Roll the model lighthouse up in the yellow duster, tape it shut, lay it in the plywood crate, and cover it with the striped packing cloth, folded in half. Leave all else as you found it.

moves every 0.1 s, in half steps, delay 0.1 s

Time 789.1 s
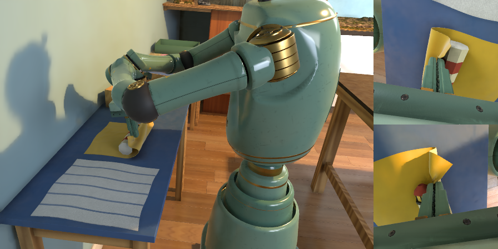C526 R472622507522598497597478488002e508578561 L469622474521598497403521512002e484562409

R456508509499500486500 L458508503497500486500
R462512506499500490500 L462512502497500490500
R468516506 L468518500
R474518506 L474520500
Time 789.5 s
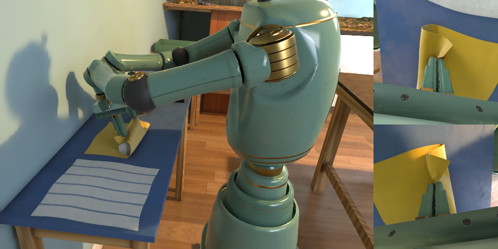C526 R462623508534594495593466488002e503574552 L459623475534594496407534512002e483562420

R480510505 L480512499
R484504505502500502512 L484504499500500502512
L490502499
R498500502
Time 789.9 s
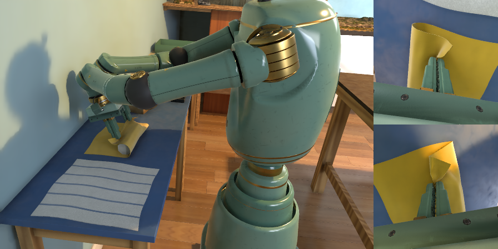C526 R458626509534594495593466488004e502572547 L454626476534594496407534512002e483562425

R500500500500500500500
R498498500 L498496500
R484488501500500502500 L484490503
R468482504500500506503 L470482504500500504504
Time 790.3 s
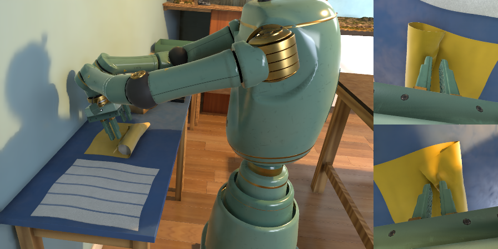C526 R456626509534594496593466488014e501572546 L453626476534594496407534512014e483562426

R460488505501500514500 L460486507501500516500
R456496507504500524504 L456498505502500526503
R458504505504500532500 L458506507504500530500
R458508505504500532503 L458508505504500532503
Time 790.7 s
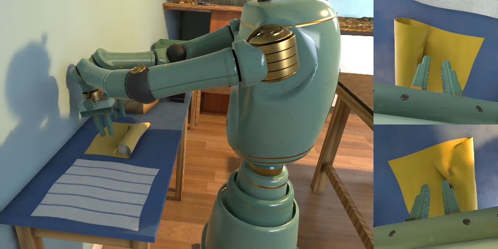C526 R448624510525597497596475488021e500569544 L445624477524597497404524512021e483560428

R458514507504500530500 L458512505504500530500
R458516505504500526500 L458518505504500526500
R464520504503500516500 L464522504501500516500
R472520504501500508500 L474522504501500508500
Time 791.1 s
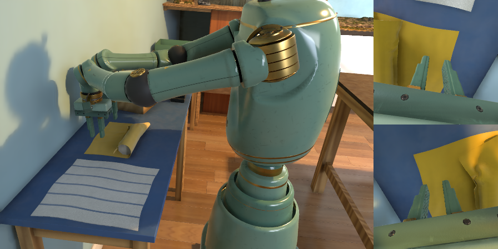C526 R439627512504600500599496487024e501571546 L436627478504600500401504513024e483561426

R484512503 L486514501
L496504500
hold
R502500500
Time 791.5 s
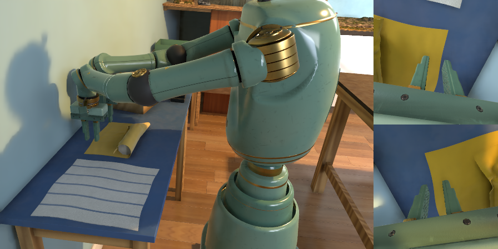C526 R435630512500600500599500487024e500569543 L432630478500600500401500513024e484562430

R502504500 L502502500
R504516496 L500516502
R504530494 L500530502500502500500
R502532496500502500500 L500534502
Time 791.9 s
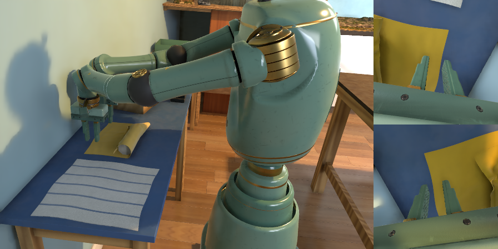C526 R435631512500600500599500487024e500570543 L432631479500600500401500512024e484563431

R502526500 L500526502
R506514500 L504512500
R508504497500500502494 L508506497500500502493
R508500497 L510506497
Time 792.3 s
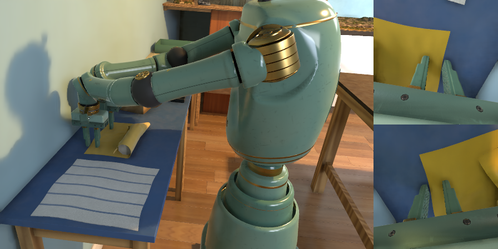C526 R436637511500600500599500486024e501571541 L432636479500600500401500513024e485565433

R510500499500500500490 L512506497500500500491
R510500499500500500491 L512506497
R510500497 L512506497500500498503
hold
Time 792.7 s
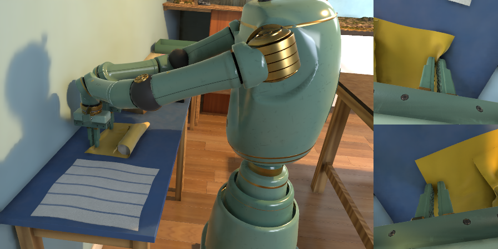C526 R438637511499600500599501486009e502574543 L433636479499600500401499514007e485566430

hold
hold
R500500502500500498495 L504504498498500500495
hold
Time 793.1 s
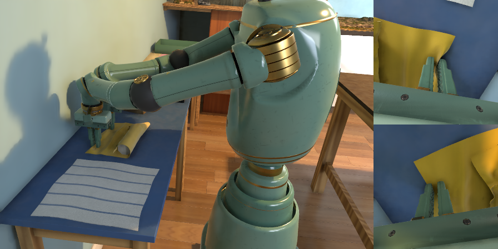C526 R439637511499600500599501486009e503574544 L434636479500600500401500513009e485566429

hold
hold
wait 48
R504492498 L504498498
R508478497 L508484497
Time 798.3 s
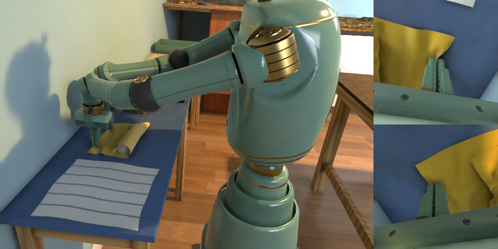C526 R439637511500600500599500486002e502574544 L434636478500600500401500513002e485566429

R512470499 L512470499
R514468499 L512466499
R510478497 L510476499
R504490500
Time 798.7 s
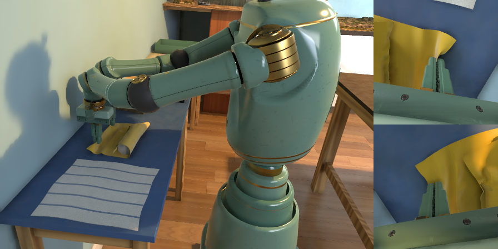C526 R441631511500600500599500486002e503575547 L436632478500600500401500513002e484565425

R502496500500500500500
hold
hold
hold
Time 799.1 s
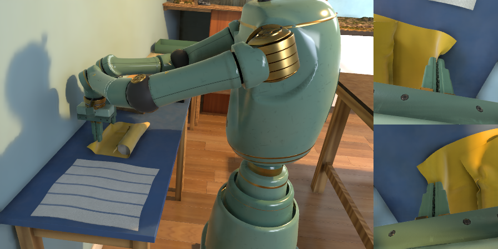C526 R441630511500600500599500486002e503575548 L437630478500600499401500513002e484564425

R500500498
R504498498500500502500 L504496500502500502500
R524486496500500506500 L522486497503500508500
R546476493503500512500 L544474493501500514500
R562472492503500518500 L560468492501500518500
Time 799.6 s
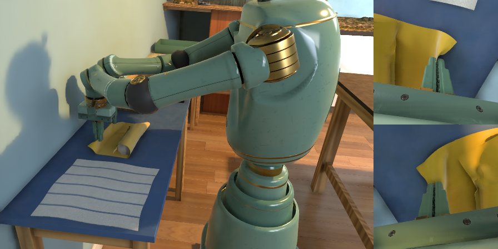C526 R443629510498600500599502486002e504576550 L439629478498600501401497513002e484564421

R567470490503498522500 L563468490503500522500
R567474490504498526500 L565472490504500526500e506490437
R565480490504500528500 L564478492504500528500
R560488492504500530500 L558486492504500530500
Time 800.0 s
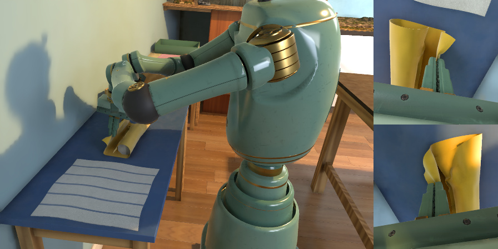C526 R456623508481598503597519487002e512583562 L452623476481598502403481513002e485563406

R554496493504500528500 L552496493504500528500
R550504493504500524500 L548504495502500524500
R544510493503500520500 L544510495501500522500
R538514494503500518500 L538512496503500518500
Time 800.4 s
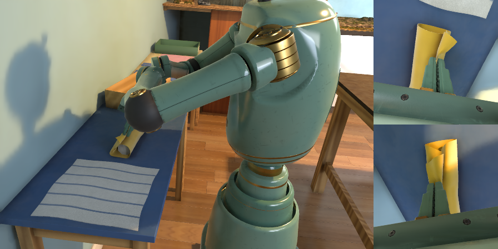C526 R468621507461592505591540488002e519588568 L464622474461592505409460512002e488565399

R534516496503500516500 L534516496503500514500
R532518496501500512500 L530518496501500514500
R528520496501500510500 L528518496501500512500
R522516497 L522514497
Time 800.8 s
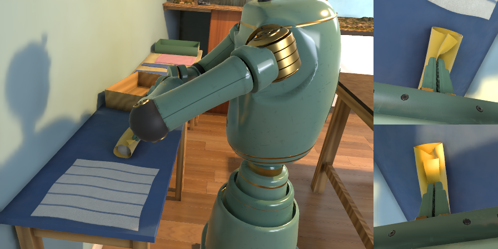C526 R476625506450586507586550488002e525593569 L471625473450586507414449512002e490570398

R516510497500500502513 L516510497500500502512
R508504499 L508506497
L504502500
hold
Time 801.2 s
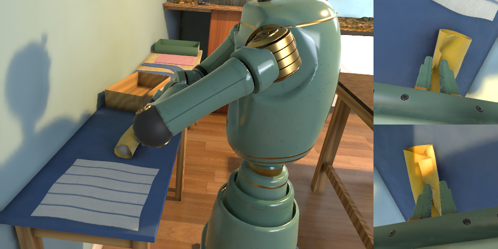C526 R479627505448585507584553488015e527594570 L474627473447585507416447511014e492573398

R502496498 L502496500
R508484497 L508486499500500498500
R514472497500500496500 L514472497500500494500
R514466499499500486500 L512464497497500486500
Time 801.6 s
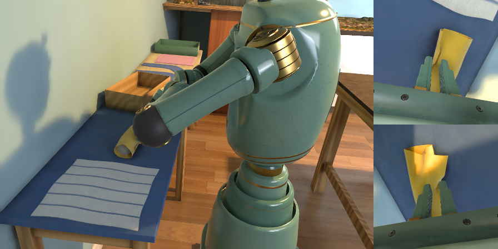C526 R480626505448585507584553488015e528595569 L475626473448585507416447511014e492572398

R508464499499500478500 L506464500497500478500
R502466498496500474500 L504466502496500474500
R500470498496500476500e466474494 L502470500496500476500
R500482500499500486500e472474502 L502480502499500486500
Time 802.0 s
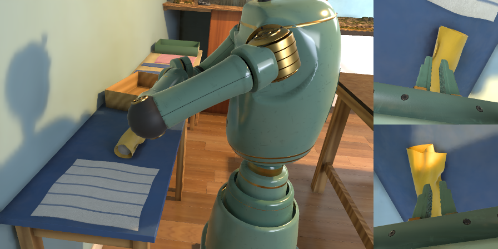C526 R482619505458591506590542488015e525594566 L477619472458591506410458512014e489566398

hold
L500500500
hold
R500498504502498500500
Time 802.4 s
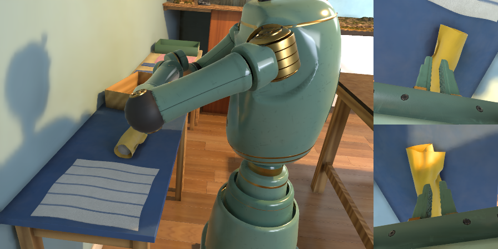C526 R482616505466594505593534487015e522591566 L477616473466594505407466513014e488564398

R505494518508490496500e483476521
R510488533516480493505e470452540 L500500500502502500518
R513486545521474489500e467436548 L492504499514506497500
R515486549523472487500e469428548 L484508495528512494527
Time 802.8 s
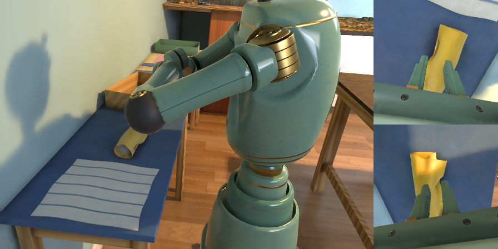C526 R482615509468594508595532497020e518586571 L477616472466594506407466513028e488564397

R517484551523470485500e471424546 L477510491538518494500
R517484553525468484500e477426542 L474510494544522493525
R516484555525468482500e486434537 L472510496544522495500
R515482553523468481504e490438533 L474512496544520497504
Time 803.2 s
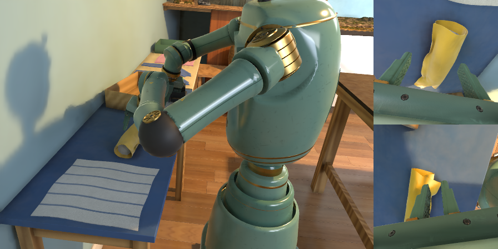C526 R486612521475595519594520527020e513571580 L472619472475590537407467516080e497569382

R517482553521470481500 L478518503534514500500
R517484553521470481500 L481526513522508501500
R515484553521468479500e502454526 L485530521512504501500
R515484553521470477500e500446524 L491532523
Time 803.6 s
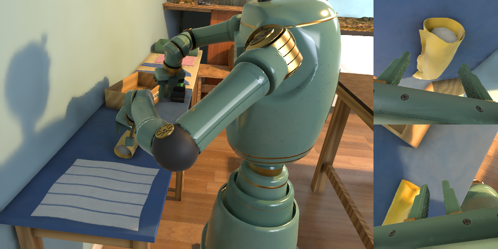C526 R490608532482594529586501550024e512560587 L467624474480580557408464517085e505572375

R517482553521470477500e506454524 L493532522
R517482553519470477500e509458523 L493530520
R515482551519470477504e507454522 L497516512
R515482551518470475500e509456519 L500504504500500500470
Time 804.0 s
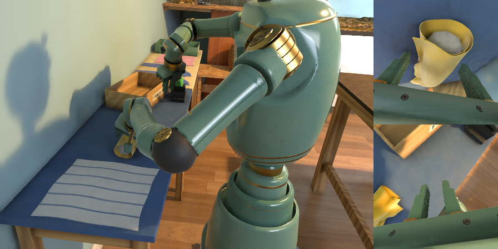C526 R492605543489592538573482566024e514550593 L466630478480579558408464517085e504576380

R517482551516472475500e511456517
R517482551516472475500e513462519 L500498500500500500460
R515482551516472473500e513462517 L500500500500500500490
R515482553514472473500e517464517 L500500500500500500490
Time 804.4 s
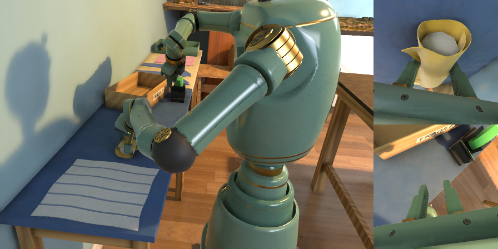C526 R496602554496588547551461577028e516541597 L465630478480579558408464517051e504577380

R517484551514474473504e517466517 L502500500500500500490
R517486553514474471500e517468515 L502500500498500498490
R515490551512476473500e519470517 L498500500497500486500
R513498547511480477500e519480517 L494498502494500472500
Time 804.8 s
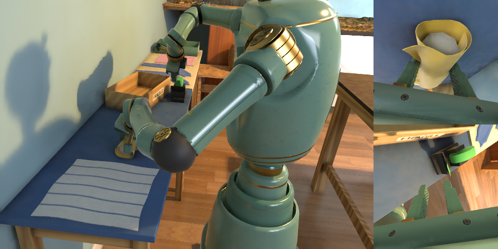C526 R499598566502583556524445580028e520534601 L465630478480579558408465517050e504576381

R509510542507488484506 L492498503494500466500
R506518534503494492506 L494498502494500464500
R505512520502496496496 L494496502494500464500
R502504506 L494496502492500462500
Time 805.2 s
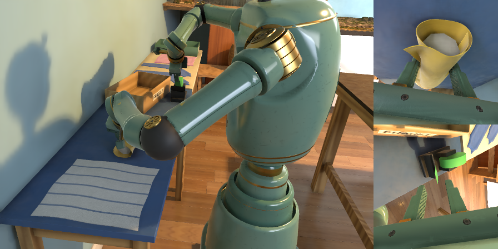C526 R501601575506579561508439579034e525534605 L464630479502584554402491518050e498573385

L492496501494500464500
R500500500500502502507 L492498501494500464500
L494498502494500464500
R502498500500500500500 L494498502494500464500
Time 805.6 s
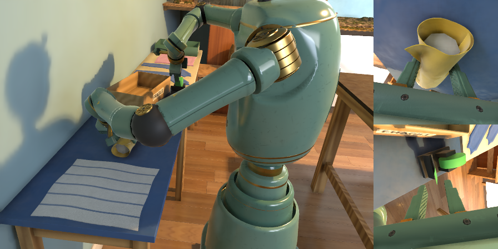C526 R501601576506579561508439578031e526534605 L462630479525583549403519518050e492570394

L494498502494500464500
L494498502494500464500
L494498502494500466500
L494498502494500472500
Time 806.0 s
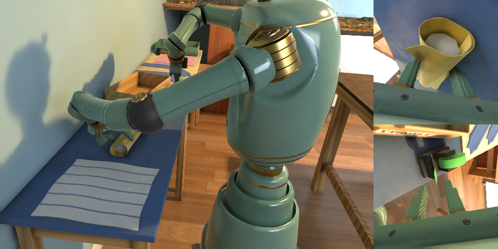C526 R501601576506579561508438578031e526534605 L460630479547576545412545516050e488569407

L498498500497500484500
hold
hold
hold
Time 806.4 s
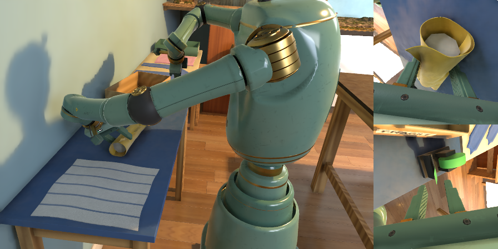C526 R501601576506579561508438578031e526534605 L459630479555571544417554516050e486569416

hold
L500498500500500498500
hold
hold
hold
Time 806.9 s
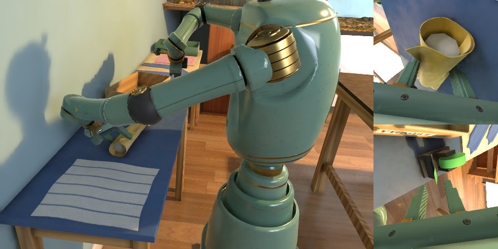C526 R501601576506579561508439578031e526534605 L459630480555571544418555515050e486569417

hold
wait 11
R500508506
R501518514
R501522518
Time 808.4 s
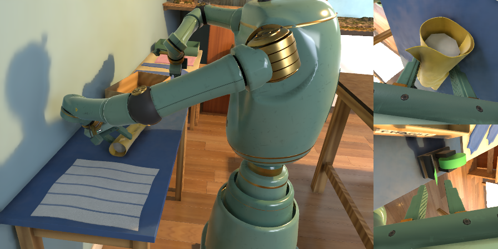C526 R501602576506579561508438578031e526535605 L459630479555571544418555515050e486569417

R503520518
R503520518
R503518516
R503510512
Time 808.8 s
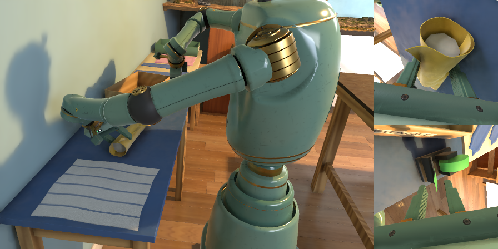C526 R501607580507579561508438578031e529539607 L459630480555571544418555515050e486569417

hold
hold
R500500498500500500470
hold
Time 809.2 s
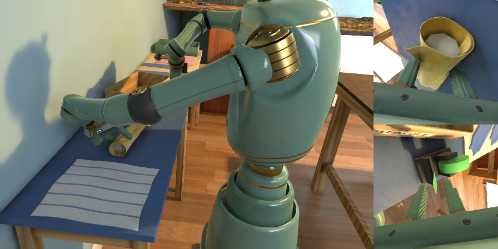C526 R501608582506579561508439578031e531540608 L459630479555571544418555515050e486569417

hold
R502498500
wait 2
R502496498
R502486498
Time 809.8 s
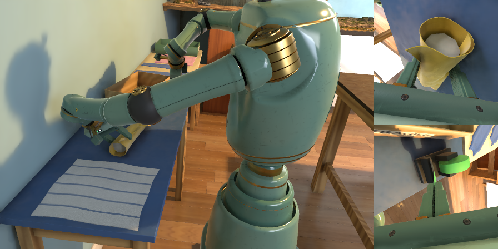C526 R501608582506579561508439578002e531540608 L459630480555571544418555515050e486569417

R500474498
R500462496
R500456494
R500450496
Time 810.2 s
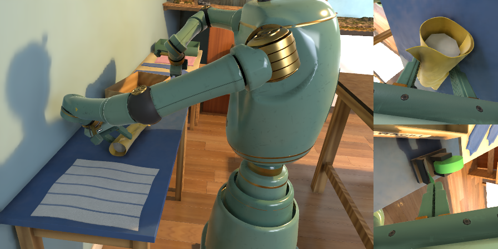C526 R501604582507579561508439579002e531538609 L459630480555571544418555515050e486569417

R502450498
R502468500
hold
hold
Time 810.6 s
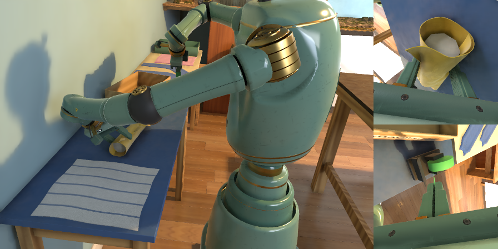C526 R501595581506579561508439579002e532531609 L459630480555571544418555515050e486569417

hold
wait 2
R500500496500500502500
R494504472495510514500
R488510445492520525500
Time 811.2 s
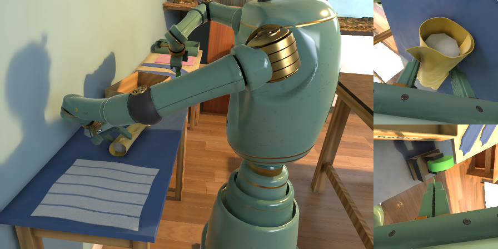C526 R501595581506579561508439578002e531531609 L459630480555571544418555515050e486569417

R485514429488526531500
R483516423486528535500
R483516421484530535500e456510465
R483514419482532535500e458512465
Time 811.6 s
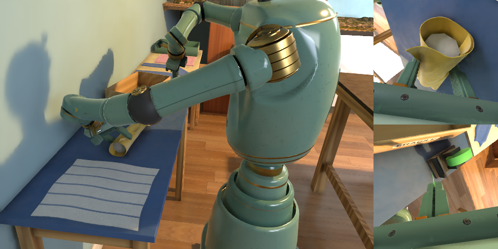C526 R498598567499584554535450579002e522531603 L459630479555571544418555515050e486569417

R481516417482534533500
R481516419482532531500
R481516417480532531500
R483514417478534531500
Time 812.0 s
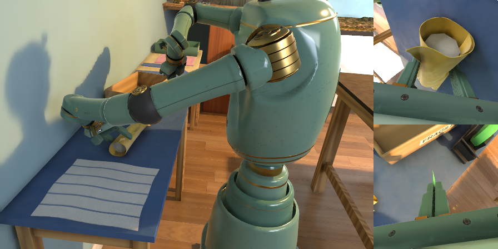C526 R494601549490589545563471572002e512532593 L459630480555571544418555515050e486569417

R483514419478534531500
R481514419476534530500
R481514419476532528500e471522454
R481514419476532528500
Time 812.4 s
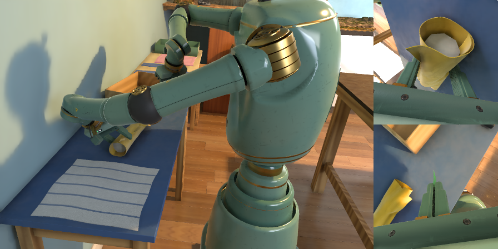C526 R491604533481591536582494557002e504534582 L459630480555571544418555515050e486568417

R481514417474534526500
R481512419471534524500
R483514419471534524500
R481514417471534524500
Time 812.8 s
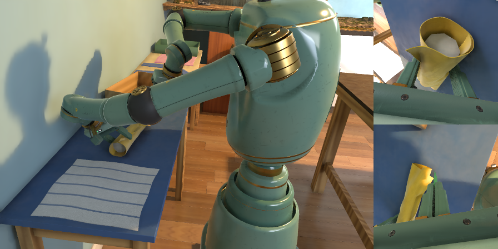C526 R486608516472593525592519533002e498538571 L459630479555571544418555515050e486569417

R481512419469534522500e487530451
R481514421469532520500e491536454
R480522431473528518500
R478528443477522513500
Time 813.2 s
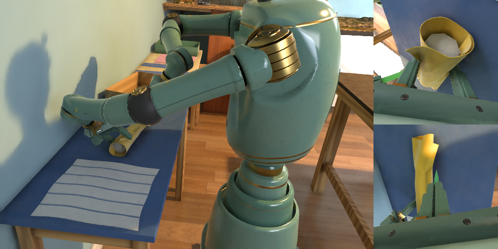C526 R482611496461591513592539499002e495544559 L459630479555571544418555515050e486569417

R478536469487514509500
R482538493
R488524503
R496508502498498500500
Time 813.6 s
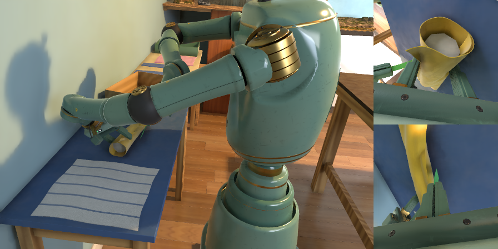C526 R478619488457590509588544484002e495551553 L459630480555571544418555515050e486569417

hold
hold
hold
hold
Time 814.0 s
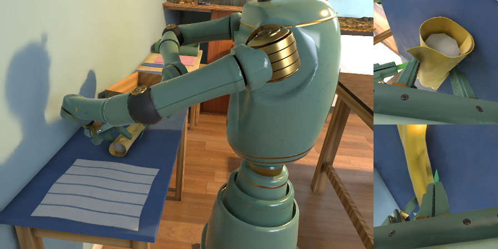C526 R477620488457590508589544484002e495552554 L459630479555571544418555515050e486569417

hold
R490500503
R478502505
R474502506500500496500
R476498504497500490500
